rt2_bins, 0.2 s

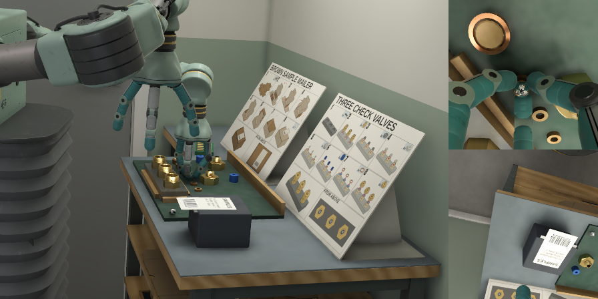R 403 -135 256, 0 0 -100, 0 100 0, 142, tips 0 -82 147, 71 41 147, -71 41 147. L 463 395 27, 0 0 -100, 94 33 0, 13, tips 0 13 148, 14 -8 147, -13 -8 148. Base. Camera 502 -1451 572, 2 97 -25, 100 0 7

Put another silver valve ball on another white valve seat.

0 128 128 128 128 128 128 0 128 128 128 128 128 128 128 128 128 128 128 129 128 128 128 255 128 125 126 124 130 126 132 130 126 128 128 128
